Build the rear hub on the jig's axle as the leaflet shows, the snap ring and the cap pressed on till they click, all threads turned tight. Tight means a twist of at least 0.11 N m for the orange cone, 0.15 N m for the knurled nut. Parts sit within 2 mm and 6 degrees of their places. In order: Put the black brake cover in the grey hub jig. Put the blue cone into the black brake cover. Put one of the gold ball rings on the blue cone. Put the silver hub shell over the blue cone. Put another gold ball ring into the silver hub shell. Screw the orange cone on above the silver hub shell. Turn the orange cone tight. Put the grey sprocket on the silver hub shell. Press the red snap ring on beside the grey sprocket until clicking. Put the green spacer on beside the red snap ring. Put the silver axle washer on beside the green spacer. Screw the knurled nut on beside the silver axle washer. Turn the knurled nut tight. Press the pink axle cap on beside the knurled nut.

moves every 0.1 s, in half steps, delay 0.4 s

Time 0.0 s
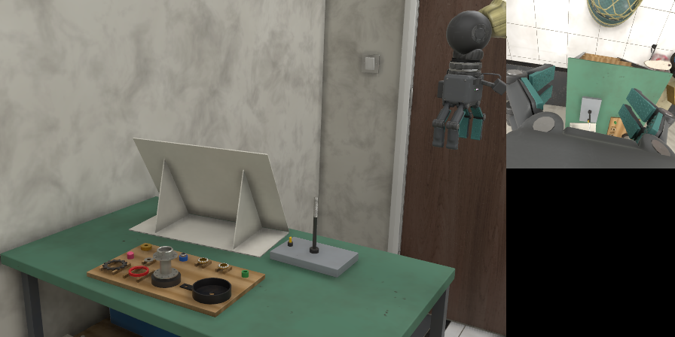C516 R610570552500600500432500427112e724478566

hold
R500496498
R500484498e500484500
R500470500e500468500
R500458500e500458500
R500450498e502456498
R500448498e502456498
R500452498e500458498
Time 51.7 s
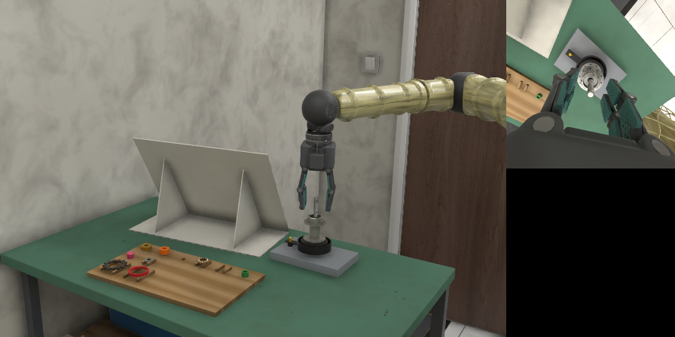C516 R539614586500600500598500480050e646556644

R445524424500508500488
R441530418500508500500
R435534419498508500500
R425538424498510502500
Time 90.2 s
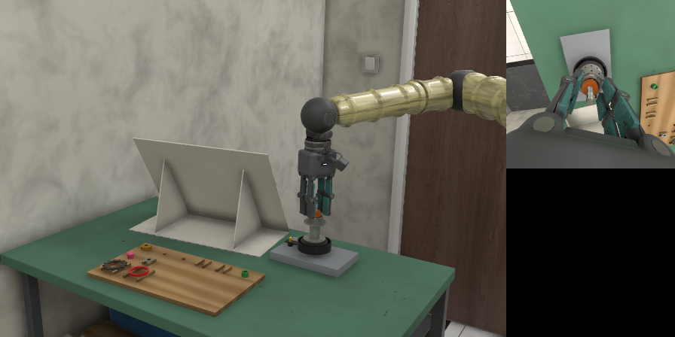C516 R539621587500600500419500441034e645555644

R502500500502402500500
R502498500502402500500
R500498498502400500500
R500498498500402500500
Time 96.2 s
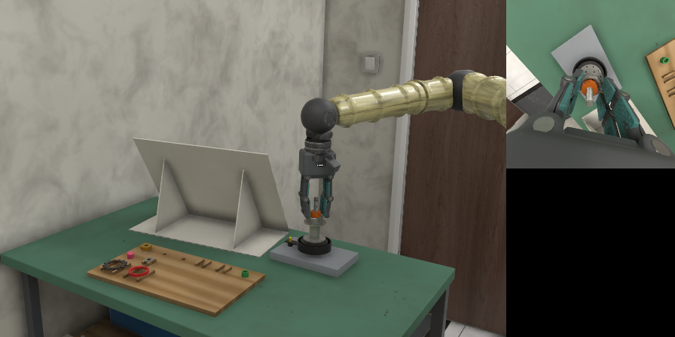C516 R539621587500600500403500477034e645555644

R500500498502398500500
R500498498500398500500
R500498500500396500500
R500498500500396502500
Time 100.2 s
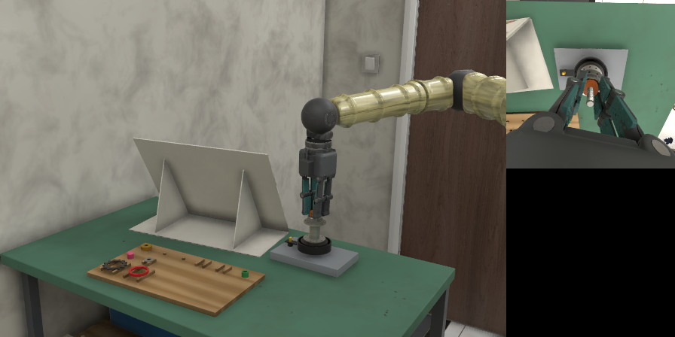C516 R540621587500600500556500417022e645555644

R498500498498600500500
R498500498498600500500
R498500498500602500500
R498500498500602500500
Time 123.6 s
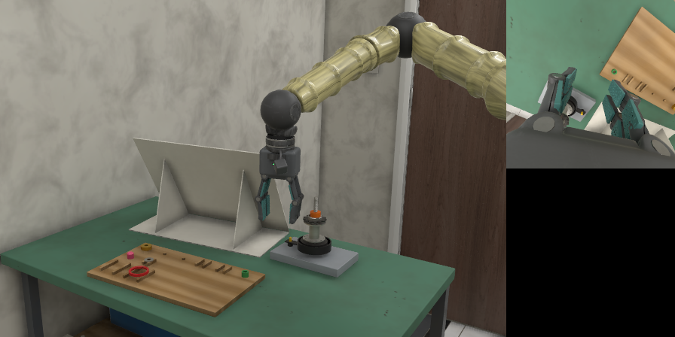C516 R515612555501600501405500533058e600517631

R373534514500512502500e420518446
R373534516500512502500e419526444
R371536516500510504500e419532441
R373538518500510504500e423536438
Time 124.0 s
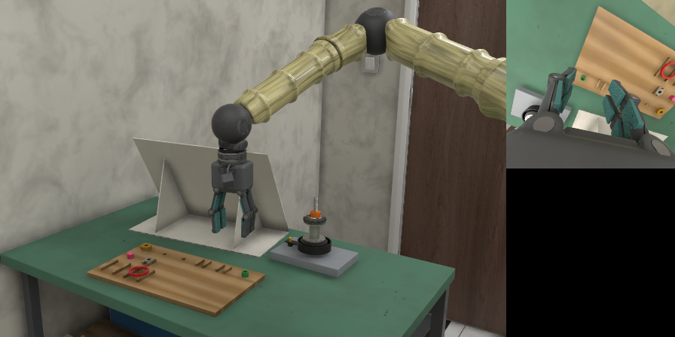C516 R486620554501600500409501540058e578515619

R381540517500510502500e425546436
R397540513e435548441
R419540511502504504500e450544451
R445530510
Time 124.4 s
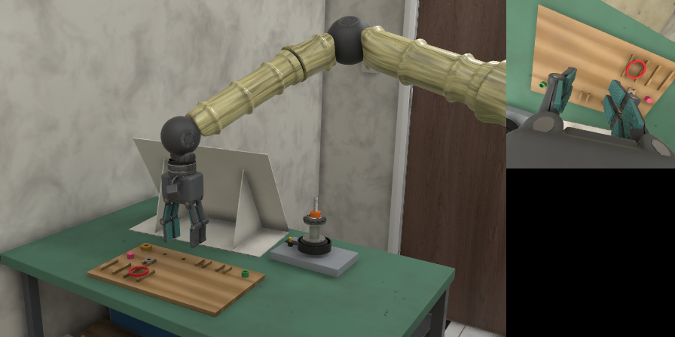C516 R458628558501600500412501548058e559520607

R471520507
R489508505
hold
hold
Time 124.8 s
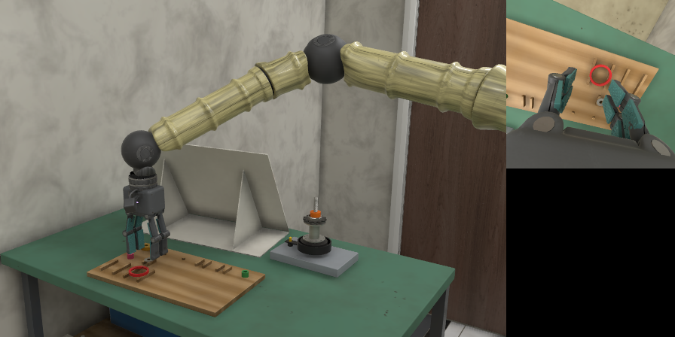C516 R438636560501600500415501552058e544530594

hold
hold
R500500498
hold
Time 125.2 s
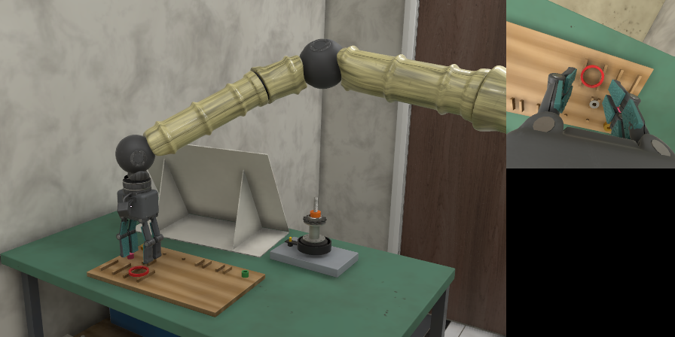C516 R435638561500600500415500552058e542532591

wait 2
R497516494
R493532489
R493534491
R495524494
R500516498
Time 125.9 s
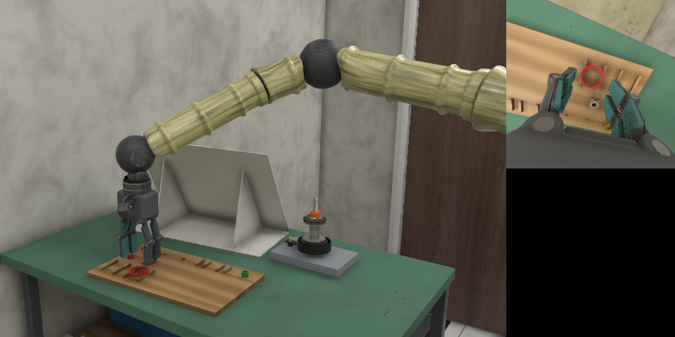C516 R435638561500600500415500552058e542532591

R502510498
hold
R500502498
R500500500500500500480
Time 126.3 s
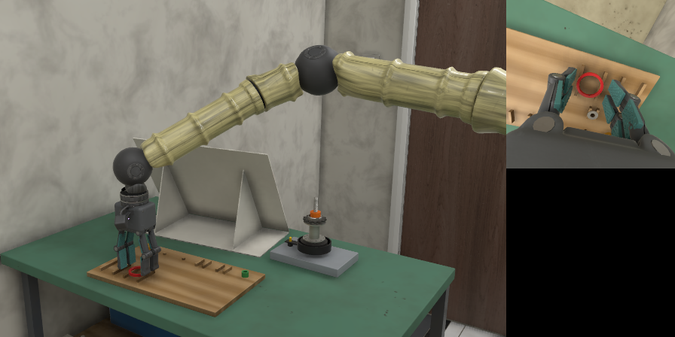C516 R434645560500600500415500552058e539536588

hold
hold
hold
hold
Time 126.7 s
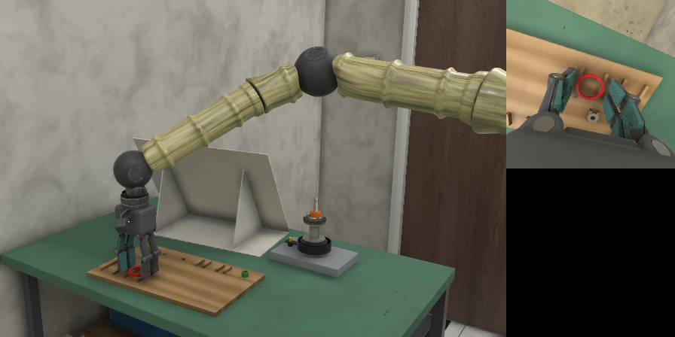C516 R434646560500600500415500552058e539537588

hold
R502490498e507500507
R504480500
R514468500
R530456501
R563454503e548456551
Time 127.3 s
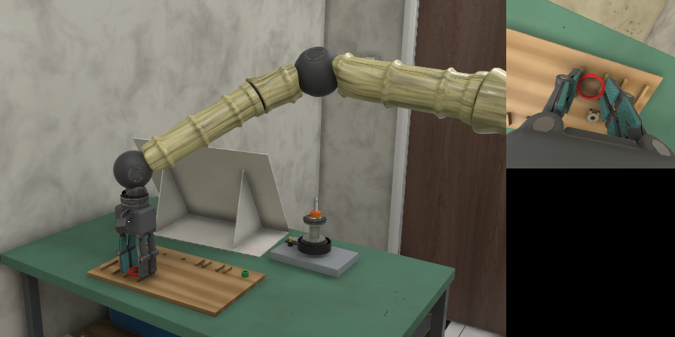C516 R434646560500600500415500552044e539537588

R591454508e566454569
R612456510e579452576
R622460509e585458575
R626462508e590462573
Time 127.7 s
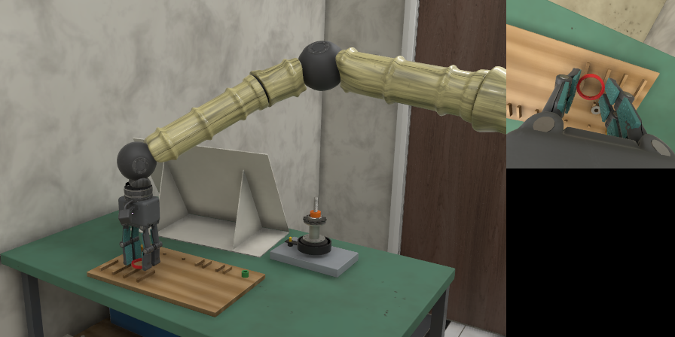C516 R437640560500600500415500552044e542532591

R626460508e594470570
R626460508e596478566
R628462510e602488565
R626462510e604502563
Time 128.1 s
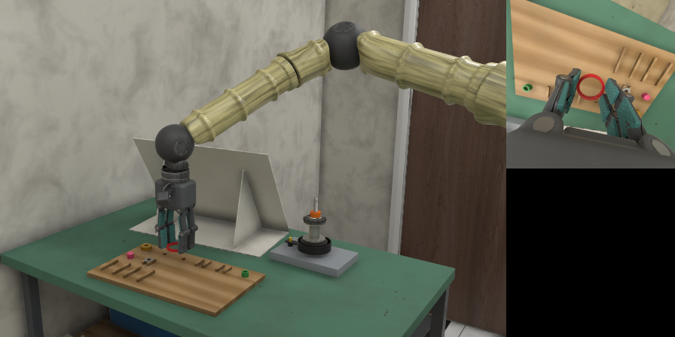C516 R460631561499600500415499552044e559522607

R624460512e609508560
R617456521e613520558
R610454532e619536555
R600454549e625554553
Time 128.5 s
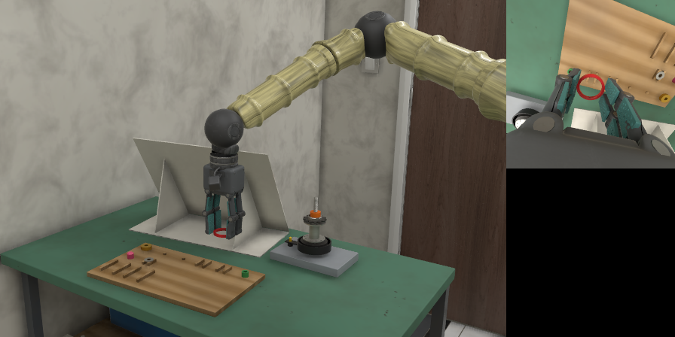C516 R487622563499600500415499552044e581517622

R591456562e626574546
R584470565
R575486562
R562498554502500498500
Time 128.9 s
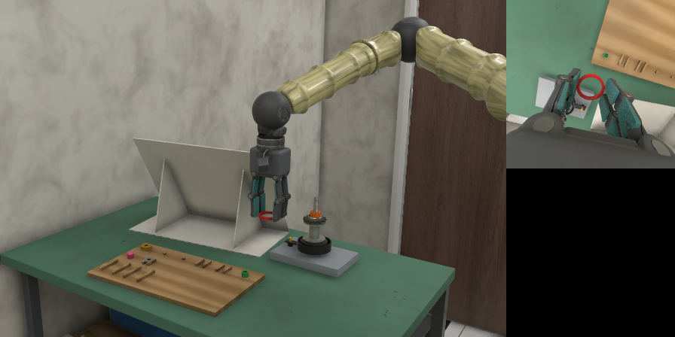C516 R513613567499600500415499552044e607522635

R551506543
R533506529
R518504516
hold
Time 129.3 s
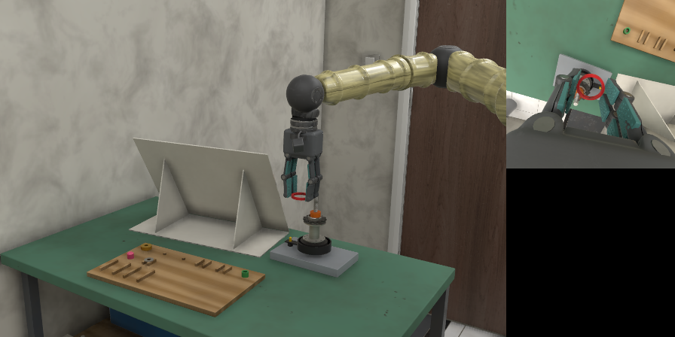C516 R531606580499600499415500552044e634541643

hold
hold
hold
hold
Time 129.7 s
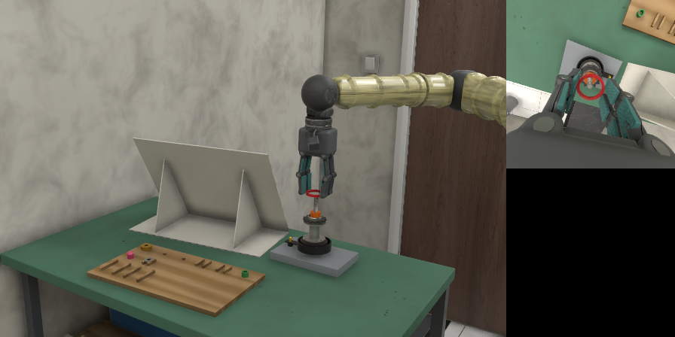C516 R539607586500600499414500552044e645555644

hold
hold
hold
hold
R500500500
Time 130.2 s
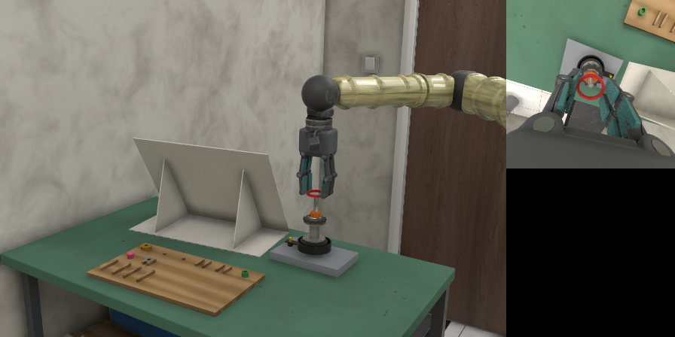C516 R540608587500600500415500552044e645555644

R500506500
R500526500
R498544500
R498552498
R500550498
R502534498
R502518498
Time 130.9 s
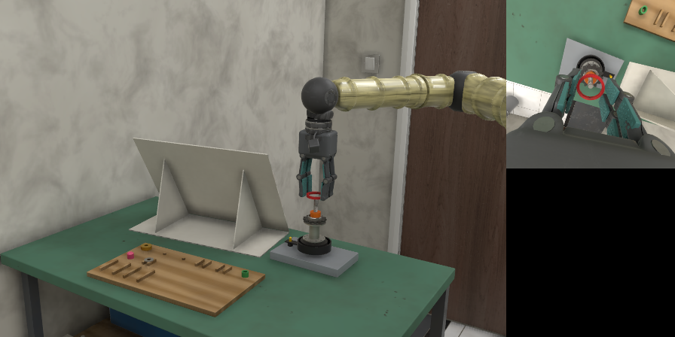C516 R540610587500600500415501552044e645555644

R500508498
R500506498
R500506498
R500504500
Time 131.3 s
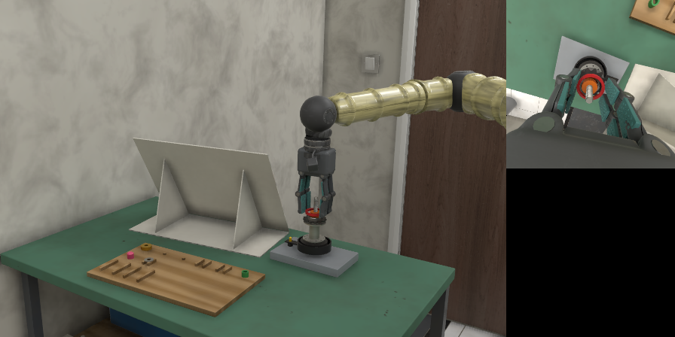C516 R539620587501600500415501552044e645555644

R500502500
hold
hold
R500502498500500500490
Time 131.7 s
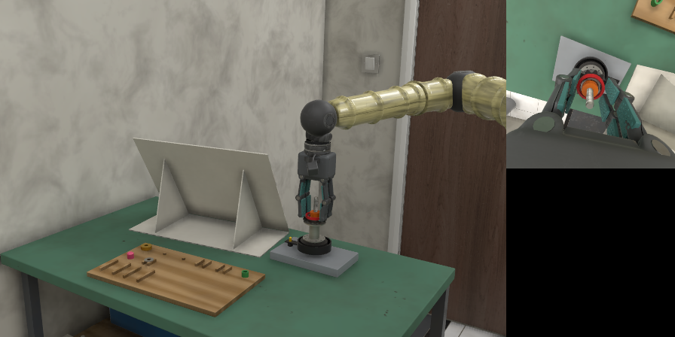C516 R539622587500600500415500552044e645555644

R500504498
R502508498
R502512498
R502516498
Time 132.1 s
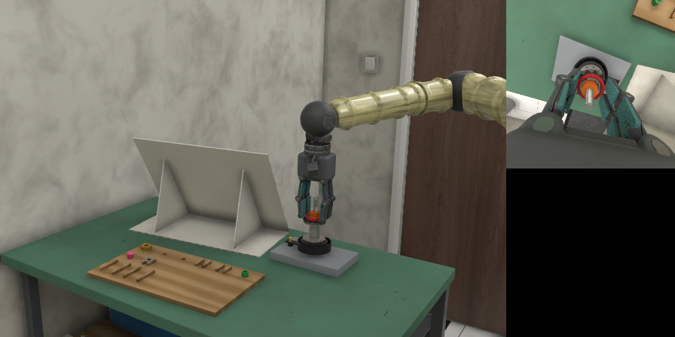C516 R539623587500600500415500552044e645555644

R500520500
hold
hold
hold
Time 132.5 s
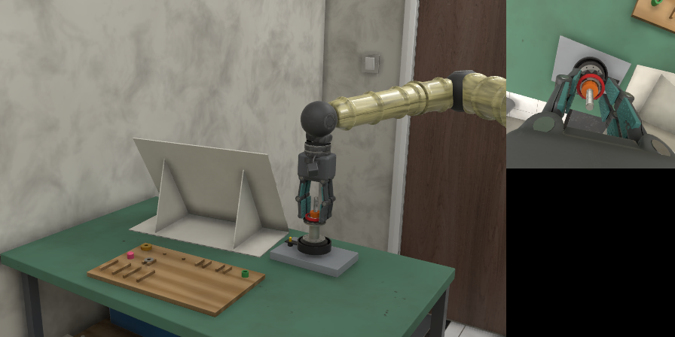C516 R539623587500600500415500552044e645555644

R500514500
R500510500
R500506500
R500502500
hold
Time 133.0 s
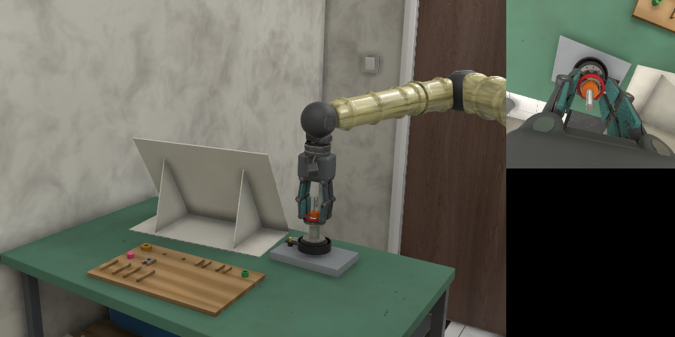C516 R539623587500600500415500552044e645555644

hold
R500500498
R500498498
hold
hold
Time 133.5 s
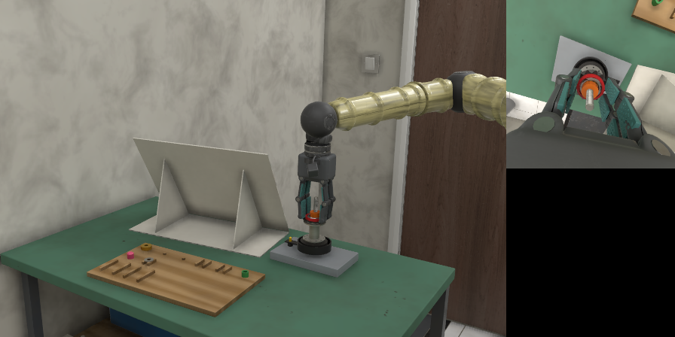C516 R539623587500600500415500552044e645556644

R500496498
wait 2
R500496500500500500510
R500496500500500500509
hold
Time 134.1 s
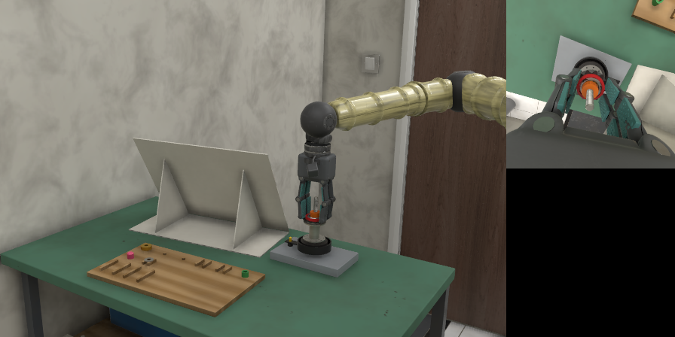C516 R539623587500600500415501552044e645555644

hold
hold
hold
R502488498
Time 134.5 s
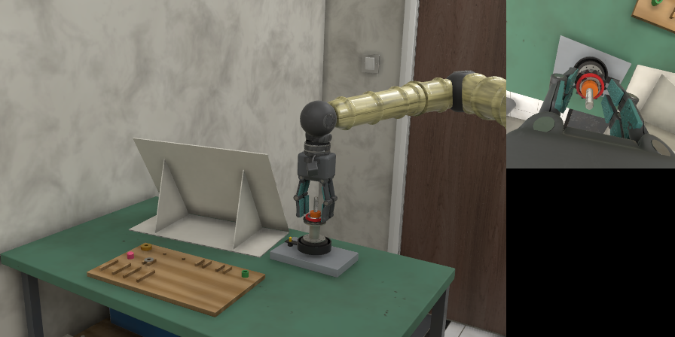C516 R539623587500600500415501552054e645555644

R502472498
R500448498
R497432494
R488434479500498500500
R476446462502496500500
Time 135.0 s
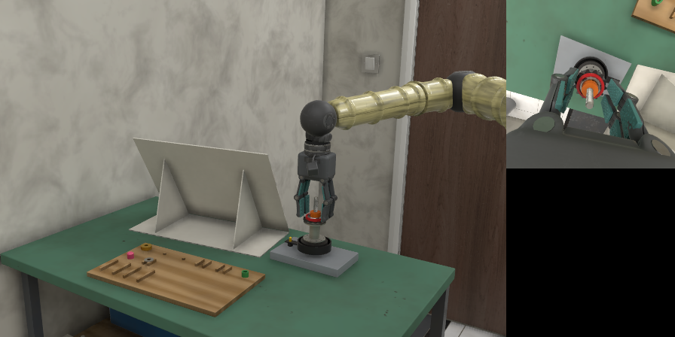C516 R539622587501600500415501552053e645556644

R461468440502492500500
R447490419500490500473
R440504410498488500500
R440512410498488500500e383404461
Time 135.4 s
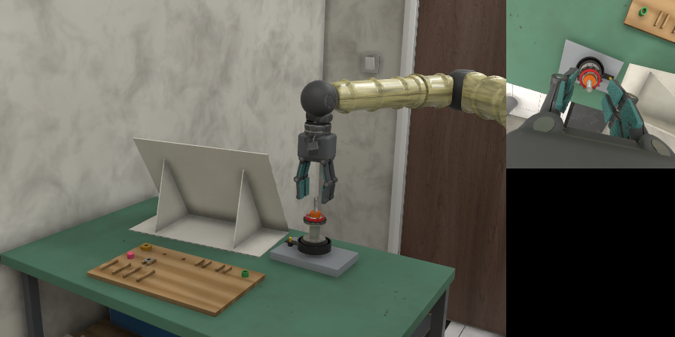C516 R538609585500600499414500551053e643553644

R439528422498488500500
R437548439498486500500
R438570465498486500500
R438588489498486502500e422504468
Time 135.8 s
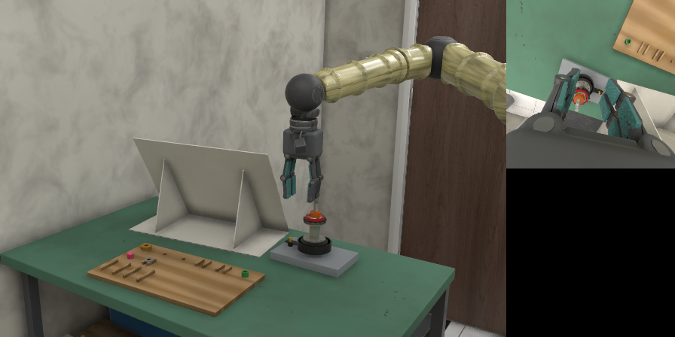C516 R527605570500600500411500545037e623529640

R440594505498488502500e433520475
R445590512498490502500e439526477
R449576512500494502500e449520479
R457558509500496502500
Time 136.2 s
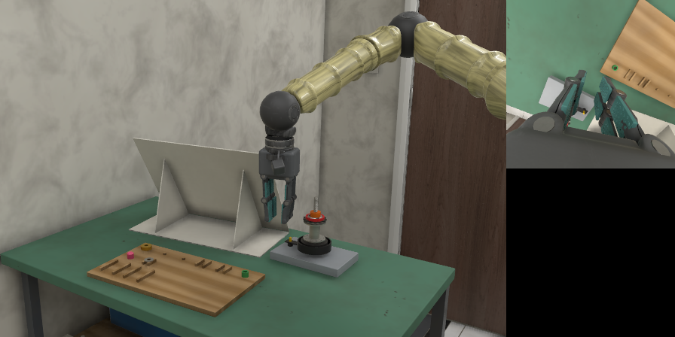C516 R513615557501600500407501536026e599517631

R471536507
R485518506
R492506503
hold
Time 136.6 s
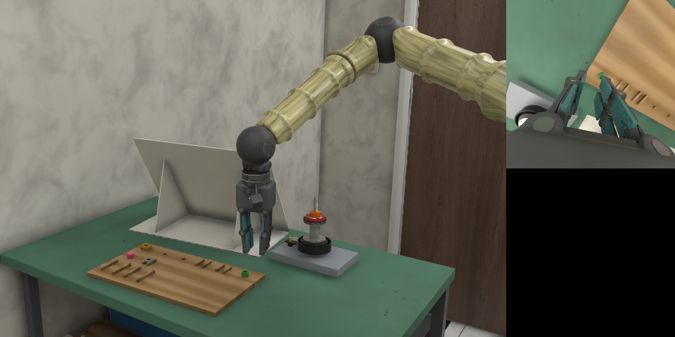C516 R502632559501600500404501529026e584521625

hold
hold
hold
hold
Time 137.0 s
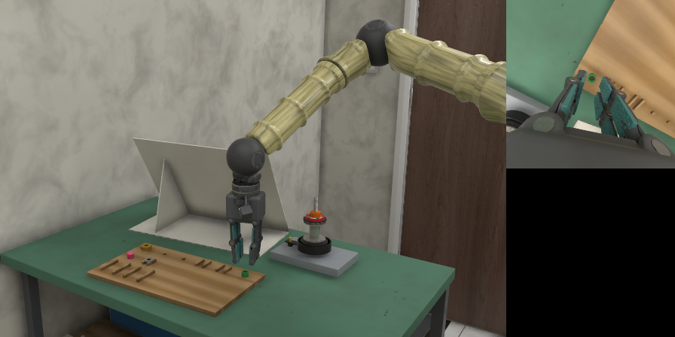C516 R497639560501600500404501528026e580522623

R499516494
R499532490
R499534492
R500526496e492516499
R500518498e496512500
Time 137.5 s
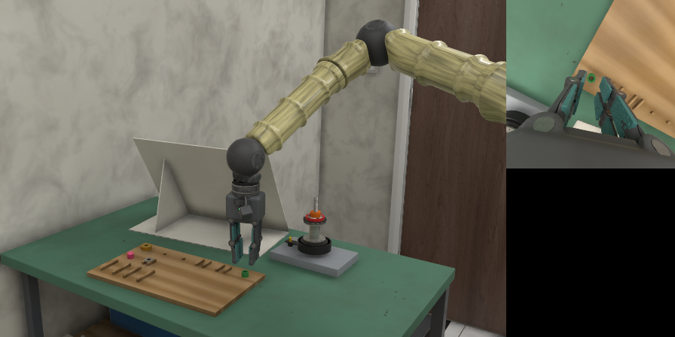C516 R496639560500600500404500528026e580522623

R502512500
R500504498
hold
hold
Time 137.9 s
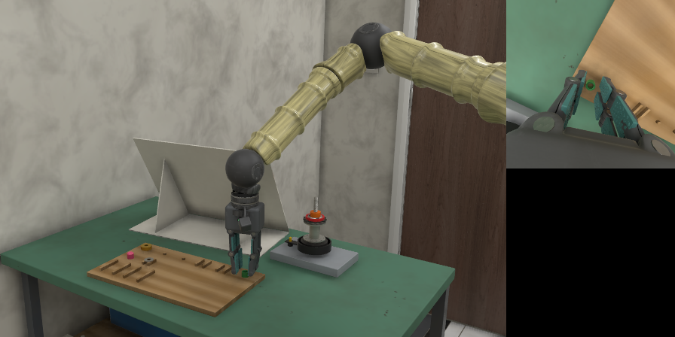C516 R496646559500600500404500528026e577524621

R500500500500500500482
hold
hold
hold
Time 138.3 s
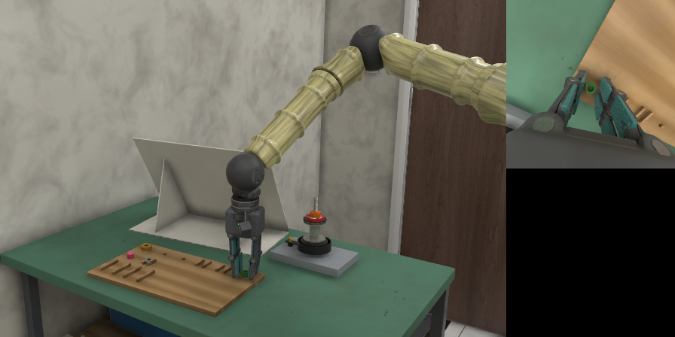C516 R496648559500600500404500528026e576525621

hold
hold
R500490500
R502480500
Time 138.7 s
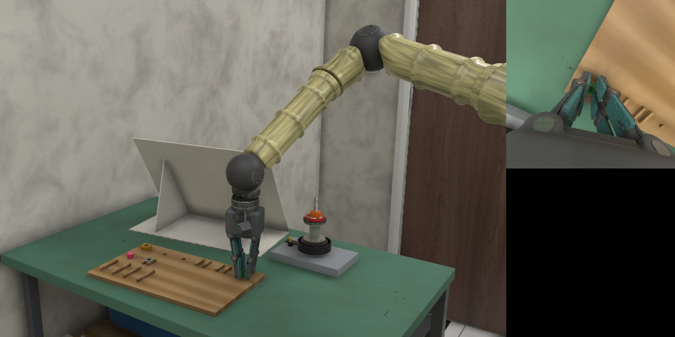C516 R496648559500600500404500528012e576525621

R512466501
R527452505
R549440511e564490535
R570434516e586500547
R591434522e606508553
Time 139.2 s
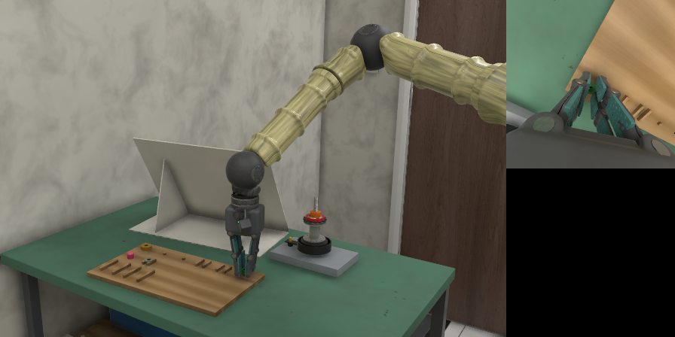C516 R496646559500600500404500528012e577524621

R601432525e623518555
R603432525e628536552
R598432527502500498500e626558546
R583430539
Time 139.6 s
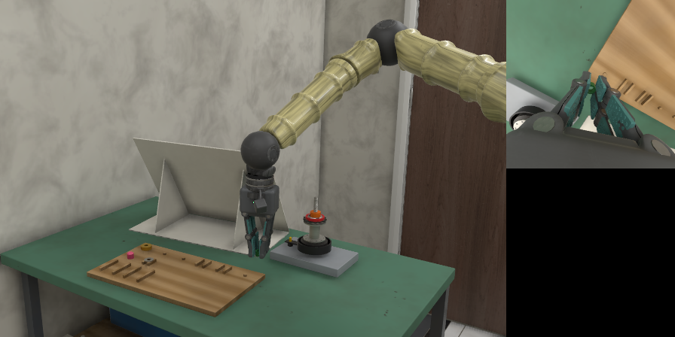C516 R506634561500600500404500528012e591522629

R566430553
R548440567
R530454575
R518476570
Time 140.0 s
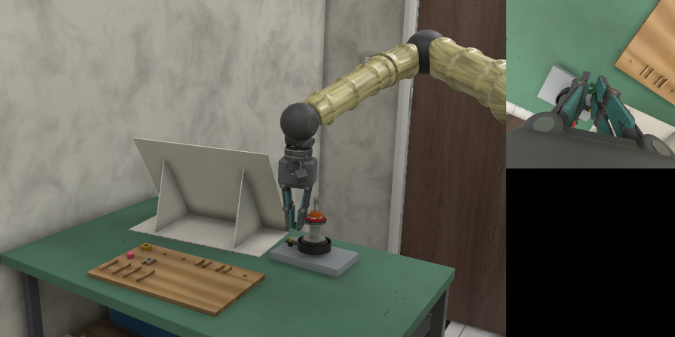C516 R528619566499600500404499528012e619531640

R513494559
R508502539
R504504520
R501502508
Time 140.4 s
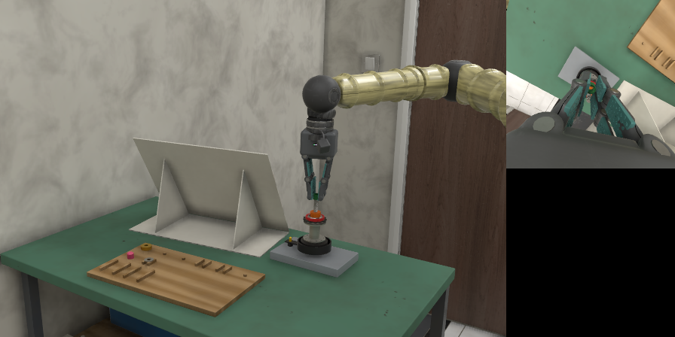C516 R539606580499600499404500528012e642550644

hold
hold
hold
hold
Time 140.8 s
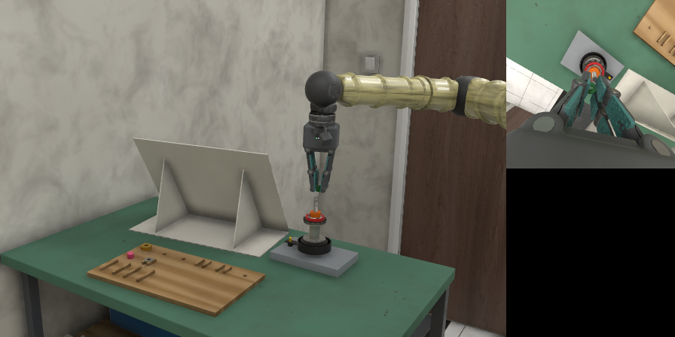C516 R542605589500600500404500528012e648559643

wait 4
R495502492
R490506485
R490510485
R493510487
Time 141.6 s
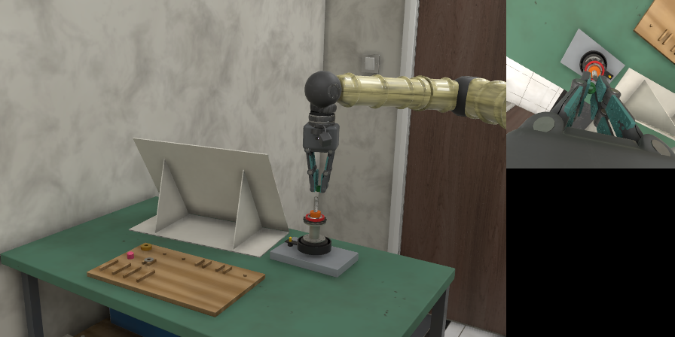C516 R542605590500600500404500528012e648559643

R497508492
R500506498
R500506498
R500510498
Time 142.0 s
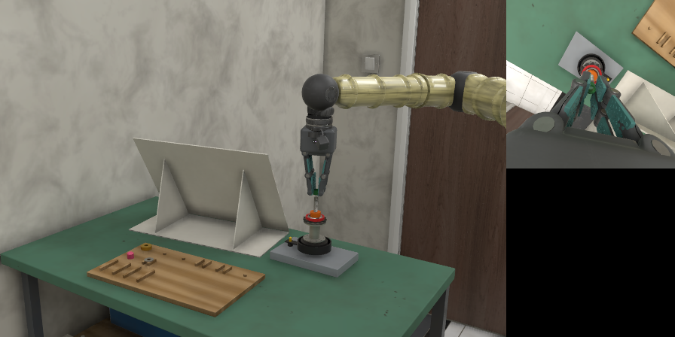C516 R540607587501600500404501528012e646556644

R500530498
R500546500
R500540500
R500522498
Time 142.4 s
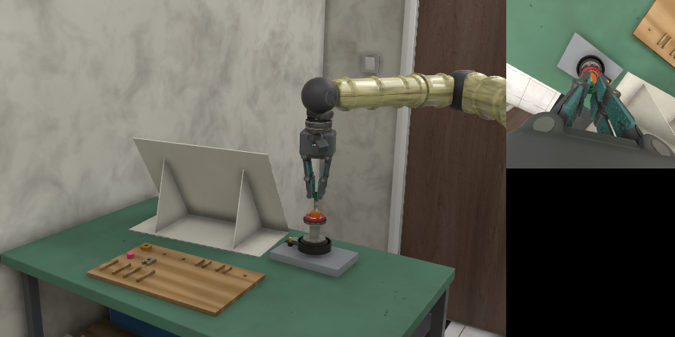C516 R540609587500600500404500528012e645555644

R500510498
R500506498
hold
hold
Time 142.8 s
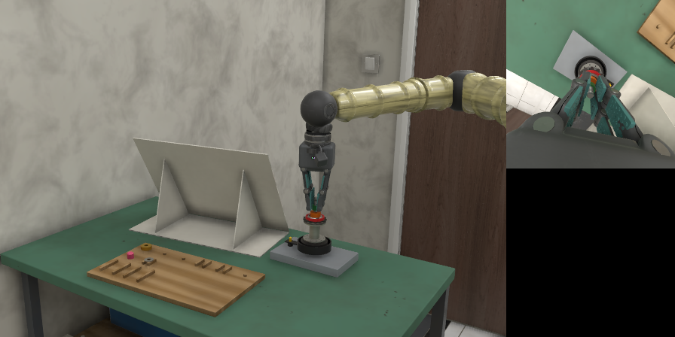C516 R539617587501600500404501528012e645555644

R500500498
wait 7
R500500498500500500512
hold
hold
hold
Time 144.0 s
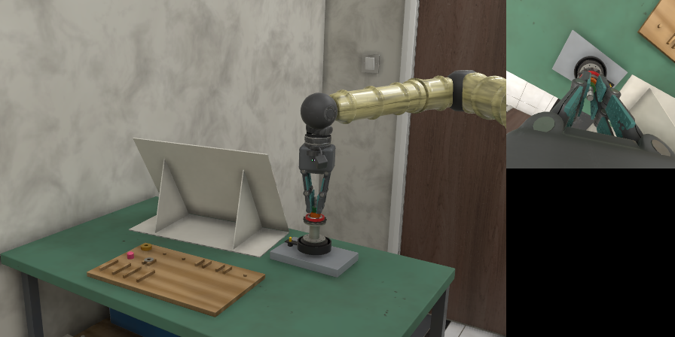C516 R539618587500600500404500528012e645555644

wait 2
R500486500
R500470498
R495448494
R485430488
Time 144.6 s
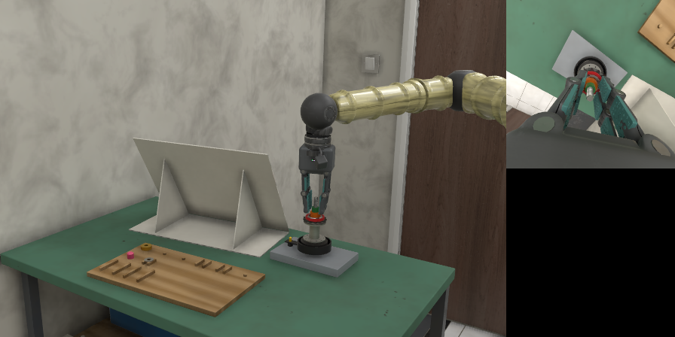C516 R539618587500600500404500528024e645555644

R459430474500504500500
R435442459500506500500
R420458448500506500500
R415470445500506500508
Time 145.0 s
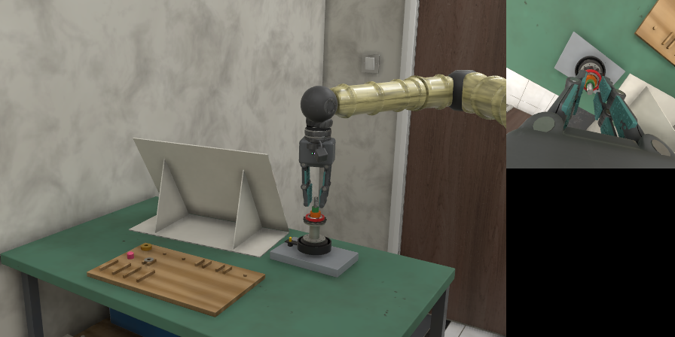C516 R539614587500600500404500528024e644554644

R408484452500508500500
R397498461500508500500e392420456
R391522478498508502500e394448453
R389546494498510502500e400470455
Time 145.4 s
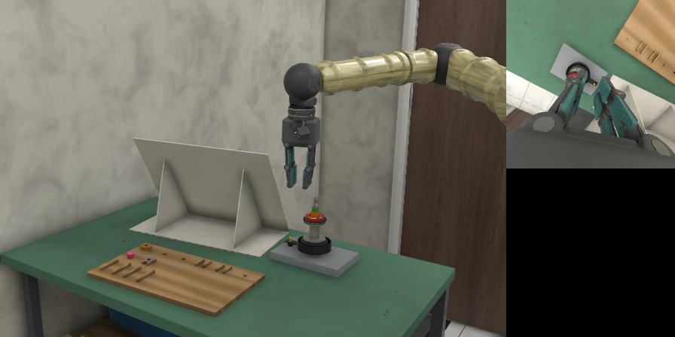C516 R528600581500600500405500531024e628534642

R390558508498510502500e405488456
R391564512500508502500e407502456
R391566514500508502500e408510454
R391568514500510502500e408518450
